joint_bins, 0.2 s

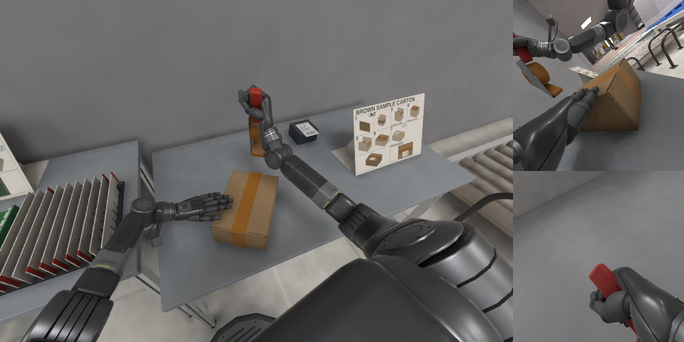R joints 21 34 -15 88 50 34 44, 584 -313 420, 76 55 33, 21 -69 69, 0, tips 28 52 114, 21 44 91, 6 33 77, -8 26 74, -20 25 71. L joints 48 -2 -49 34 102 -68 -98, 470 -104 48, -8 -43 -90, 18 88 -44, 30, tips 55 -103 75, 27 -144 97, 4 -153 101, -18 -145 98, -40 -123 85. Torso joints 368. Base. Head -32 46. Camera 61 -45 701, 59 -37 -72, -53 -85 0

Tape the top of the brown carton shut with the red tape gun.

136 123 134 114 142 111 133 0 128 128 128 128 128 128 128 128 128 128 128 128 128 128 128 128 128 128 128 128 128 128 39 131 129 128 128 128 128 128 127 127 128 127 128 128 128 128 128 128 128 128 128 128
